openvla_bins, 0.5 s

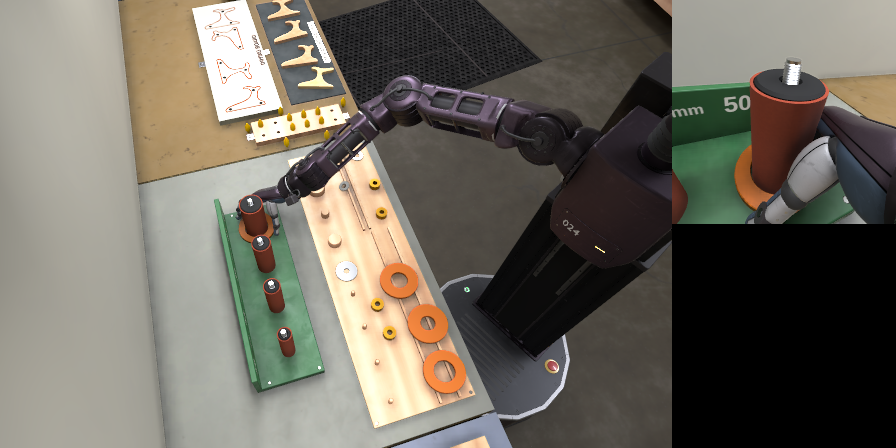R -195 -1 1169, -29 85 45, -90 -40 17, 81, tips 13 -14 101, 17 90 104, 3 94 103, -10 95 100, -24 92 83. Base. Camera 1028, 1 -52 -85

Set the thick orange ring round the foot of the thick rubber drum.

143 69 86 129 125 124 255 128 127 126 128 130 127 128 129 126 128 129 126 128 130 127 128 128 128
